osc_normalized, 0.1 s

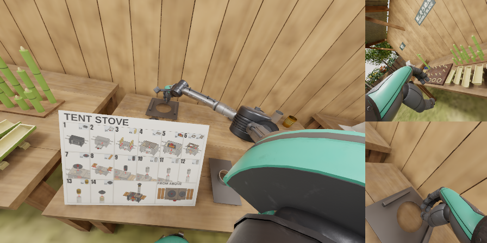R 695 -504 76, 21 -10 -97, 89 -40 23, 4, tips 15 37 124, 24 57 125, 6 56 125, -10 40 66, -22 39 59. L 481 436 426, 47 -1 -88, -88 0 -47, 47, tips 15 -16 124, 24 -77 125, 6 -77 126, -10 -40 66, -22 -39 59. Base. Head -43 32. Camera 176 -61 533, 47 -58 -66, -66 -73 17

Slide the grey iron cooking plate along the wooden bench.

[0.005, 0.008, -0.076, 0.000, 0.000, 0.000, 0.90, 0.000, 0.000, 0.000, 0.000, 0.000, 0.000, 0.000, 0.000, 0.000, 0.000, 0.000, 0.000, 0.000, 0.000, 0.000, 0.000, 0.000, 0.000, 0.000, 0.000, 0.000, 0.03, 0.000, 0.000, 0.000, 0.000, 0.000, 0.000, 0.000, 0.000, 0.000, 0.000, 0.000, 0.000, 0.000, 0.000, 0.000, 0.000, 0.000, 0.000, 0.000, 0.000]
